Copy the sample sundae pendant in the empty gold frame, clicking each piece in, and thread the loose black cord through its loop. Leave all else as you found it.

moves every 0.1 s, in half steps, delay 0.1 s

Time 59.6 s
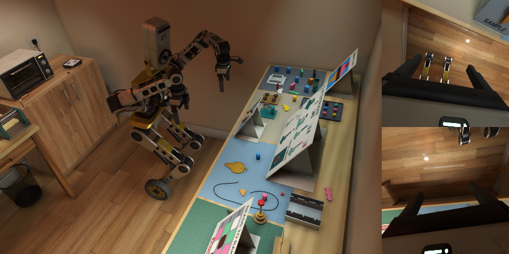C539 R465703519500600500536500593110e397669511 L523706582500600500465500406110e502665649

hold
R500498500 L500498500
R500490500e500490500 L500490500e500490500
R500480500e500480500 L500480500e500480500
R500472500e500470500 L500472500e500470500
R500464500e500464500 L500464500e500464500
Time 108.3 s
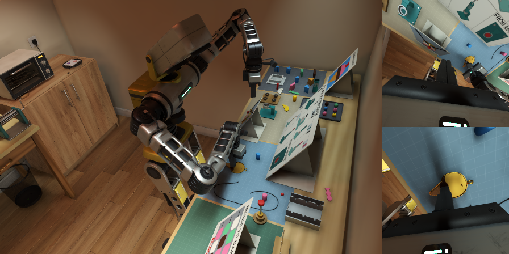C539 R519743468500600500583499445000e488684404 L548680512500600500492500400000e546620584

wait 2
R501526501
R501518501
R501510501
R501504501
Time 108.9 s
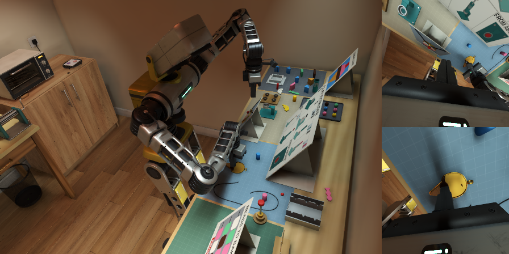C539 R519743468500600500583500445000e488684404 L548680512500600500492500400000e546620584

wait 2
R500502500
hold
R500500500
R499490499
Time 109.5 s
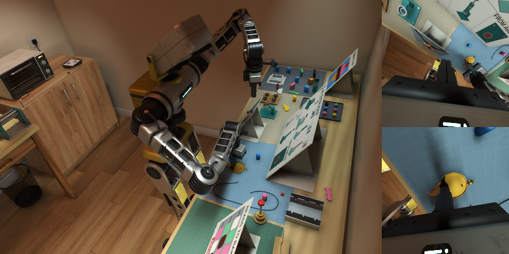C539 R519743468500600500583500445000e488684404 L549680512500600500492500400000e546620584

R499474496
R495454483
R489438469
R487426460
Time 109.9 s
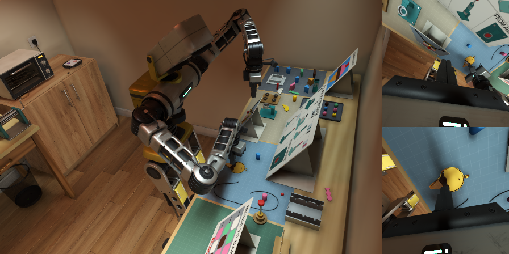C539 R518735466500600500583500445000e487681402 L549680512500600500492500400000e546620584

R484422457
R483424450
R480432442
R475446430
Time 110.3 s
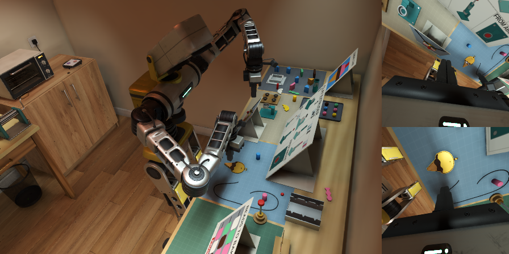C539 R515718455501600500583500445000e482672393 L549680512500600500492500400000e546620584

R471460423
R471474417
R469488416
R469496419
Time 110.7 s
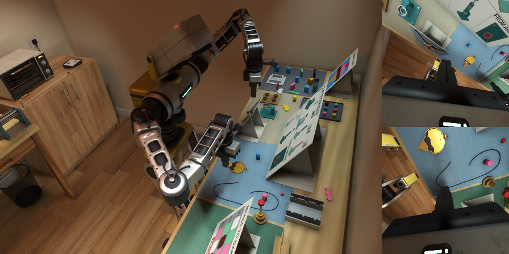C539 R508710438500600500583500445000e467665382 L549680512500600500492500400000e546620584

R473500429
R483500447
R489502466
R496502484
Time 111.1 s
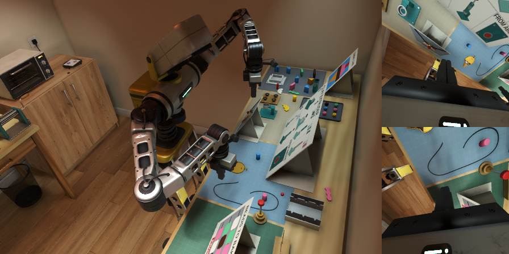C539 R503710424500600500583500445000e450663377 L549680512500600500492500400000e546620584

R499500496
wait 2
B501500499
B510500493
B524500483
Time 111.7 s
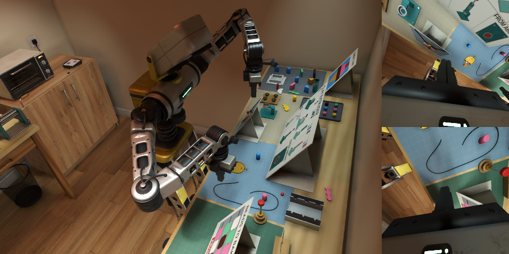C539 R503710423500600500583500445000e448663376 L549680512500600500491500400000e546620584

B537499475
B540499473
B532499478
B516500488
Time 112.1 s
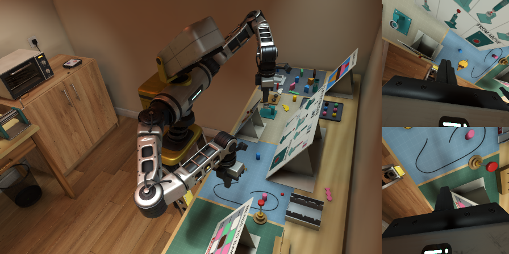C539 R510710413500600500579500439000e452663370 L561680498500600500485500401000e563620571

B502500501
B496500513
B496500523
B496500533
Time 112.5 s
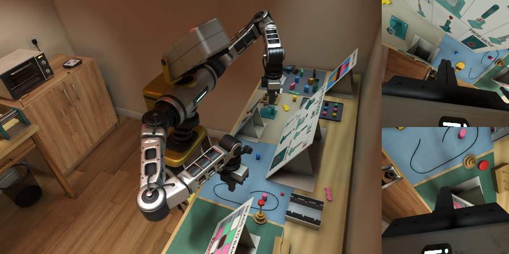C539 R512710411500600500579500439000e454663368 L564680496500600500484500401000e567620568

R503500500 B495500542
L500500503 B494500550
B494499557
R501500502 B493499564
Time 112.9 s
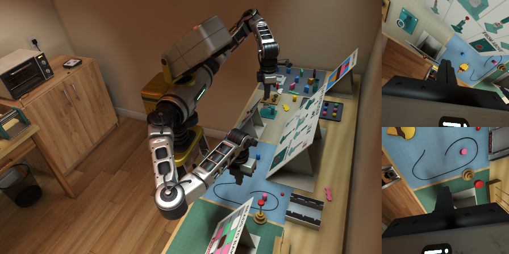C539 R521710418500600500586500449000e468663369 L562680509500600500497500400000e555620581

L500500500 B492500569
B491500573
B491499576
B491499578
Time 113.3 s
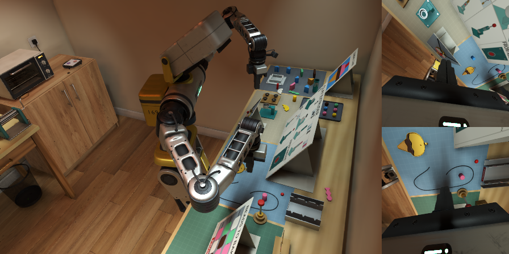C539 R533710433500600500595500468000e492663374 L554680531500600500518500402000e532620599

B491499579
L498500501 B491499578
B491499575
B492500571
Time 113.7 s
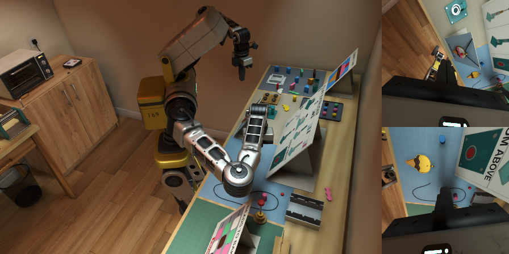C539 R543710452500600500600500492000e517663385 L539680552500600500541500409000e502620613

B492500566
B493500560
B494500553
L502500498 B495500545
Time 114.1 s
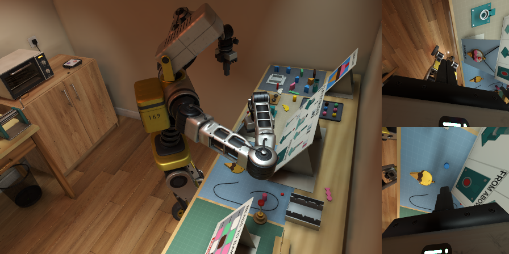C539 R547710470500600500599500513000e536663399 L523680567500600500559500419000e473620619

B496499537
R500500498 B497499527
B498500517
L502500498 B499501507
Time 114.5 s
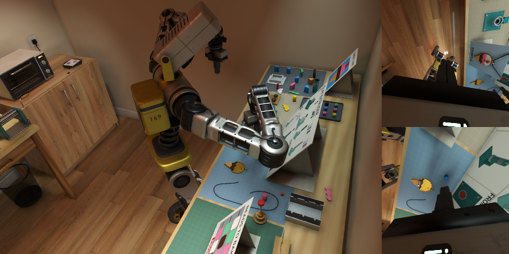C539 R548710480500600500597500524000e545663408 L513680574500600500568500427000e458620620

hold
hold
R500502498 L500500500
hold
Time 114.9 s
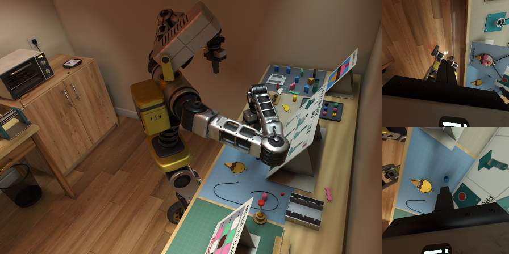C539 R548710481500600500597500526000e546663409 L512680574500600500569500427000e456620620

R500500500
hold
hold
R502488498500504500533
R507474493500510500500
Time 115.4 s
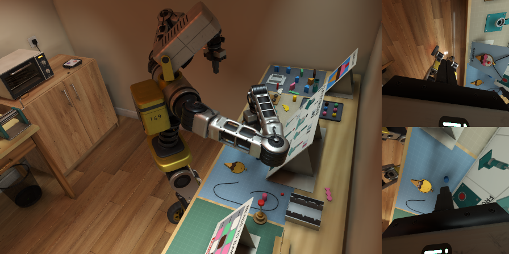C539 R548710481500600500597500526000e546663409 L512680574500600500569500427000e456620620

R518464481500528500500
R527462470500548500500
R531460464500560500500
R533458461500566500500
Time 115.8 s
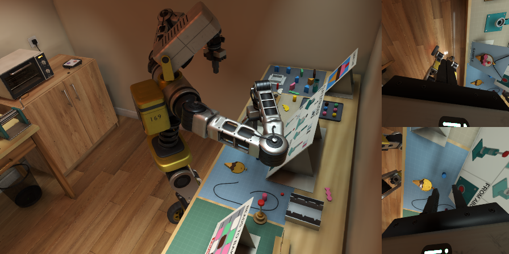C539 R551703477500600500600500504033e544659406 L512680574500600500569500428000e456620620

R537456461500566500500
R537458461500566500500
R536458459500566500500
R536456459500566500500
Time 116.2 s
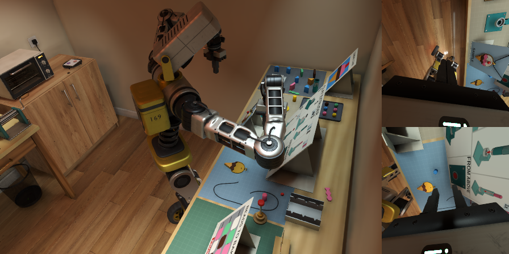C539 R559693468500600500589500455033e540656401 L512680574500600500569500428000e456620620

R535458461500566500500
R537458461498566500500
R537458461498566500500
R538460459500566500500
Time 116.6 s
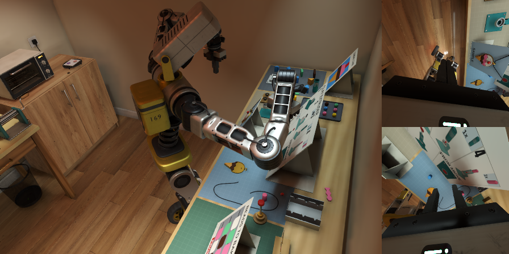C539 R567684459500600500556500417033e538653398 L512680574500600500569500428000e456620620

R538462459500566500500e492482495
R538468457500566500500
R540472457500564500500
R542476455500564500500e496486498
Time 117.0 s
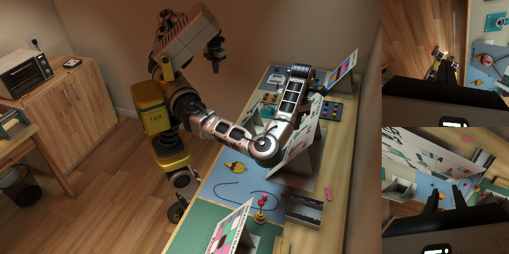C539 R576675450500600500508501400033e537650397 L512680574500600500569500428000e456620620

R544482453498566500500e496484498
R544486451498566500500e498484500
R544492451500566500500
R544496451500566500500
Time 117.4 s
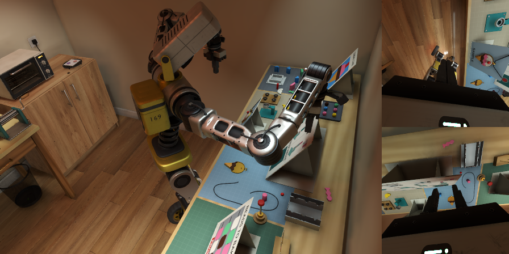C539 R585671440499600500459500409033e536647397 L512680574500600500569500428000e456620620

R546498452498566500500
R546500450498566498500
R546502450500564498500
R544504451500564500500
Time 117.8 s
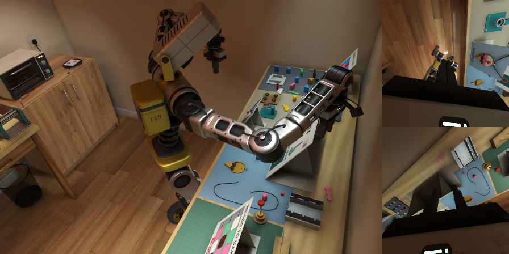C539 R596670429500600500419500441033e538646399 L512680574500600500569500428000e456620620

R535518463498566500500
R524532474498566500500
R513550485500566500500
R506564495500562500500
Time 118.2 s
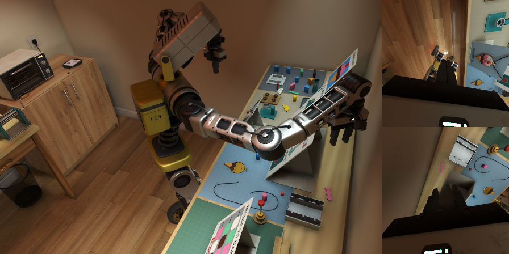C539 R603674420500600500401500488033e540646401 L512680574500600500569500428000e456620620

R502582500500540500500
R500596502500518500500
R498602500
R500604500
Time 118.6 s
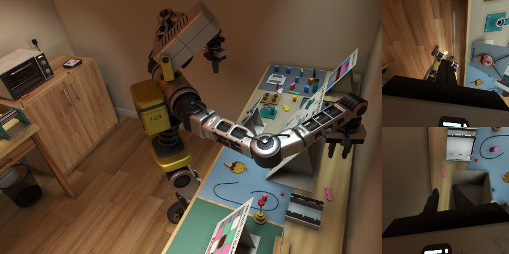C539 R604692420499600500402499520033e537652398 L512680574500600500569500428000e456620620

R500604500
R500604500
R500598500500500498500
R500588500
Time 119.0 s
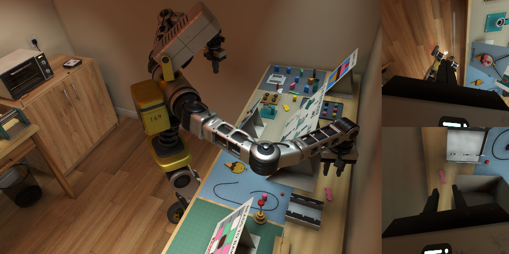C539 R604715420499600500402499520033e536658397 L512680574500600500569500428000e456620620

R500566500
R500542502
R500518502
R500504500
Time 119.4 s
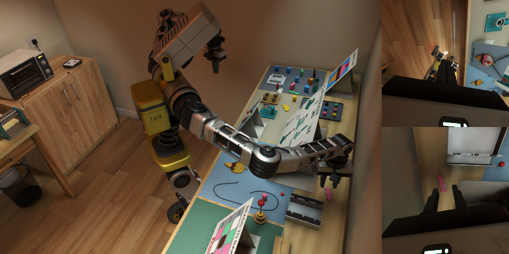C539 R604730420500600500402500520033e537662398 L512680574500600500569500428000e456620620

hold
hold
R504488496
R510482495
R512512495
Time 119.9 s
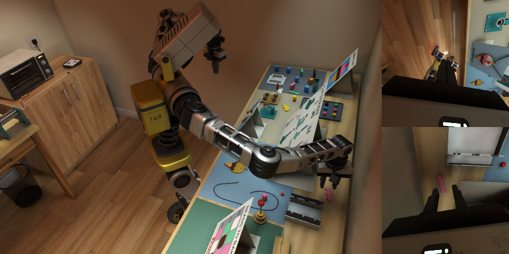C539 R604730419500600500402500520033e537662398 L512680574500600500569500428000e456620620

R510546495
R506550497
R504534498
R500516500
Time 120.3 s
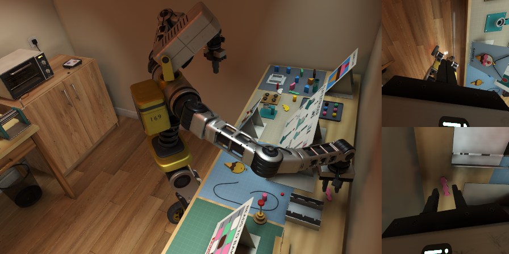C539 R607736418500600500402500520033e539665400 L512680574500600500569500427000e456620620

hold
hold
R500500500
R502502500
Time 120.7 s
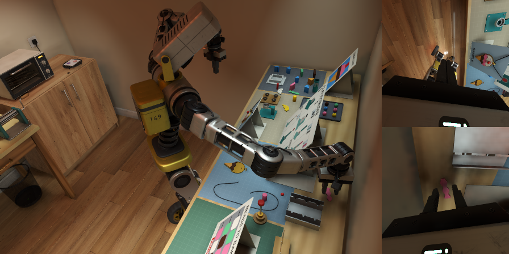C539 R607738418500600500402500520033e539666401 L512680574500600500569500428000e456620620

R502512500
R502524502
R502528502
R502524500
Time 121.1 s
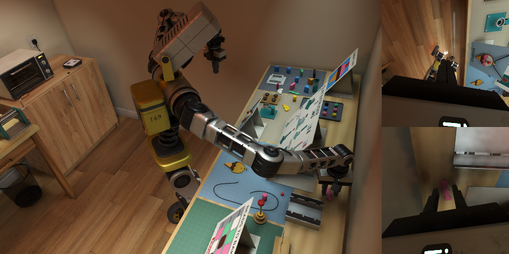C539 R607742419500600500402500520033e539667402 L512680574500600500569500428000e456620620

R500514500
hold
hold
R500500500500502500467
hold
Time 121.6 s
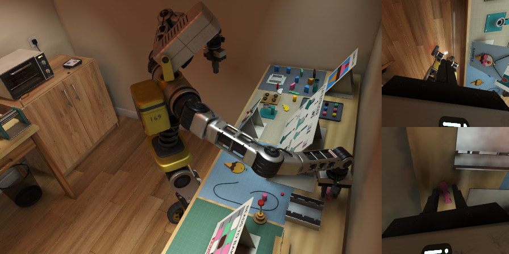C539 R607744419500600500402500520033e540668403 L512680574500600500569500428000e456620620

hold
hold
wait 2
R500484500e500486496
R500466502500498500500
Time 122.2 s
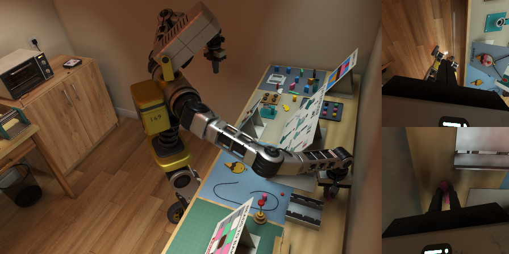C539 R607744419500600500402500521017e540668403 L512680574500600500569500428000e456620620

R498442504500496500500
R495422510500494502500
R493406511500492502500
R493402513500492500500
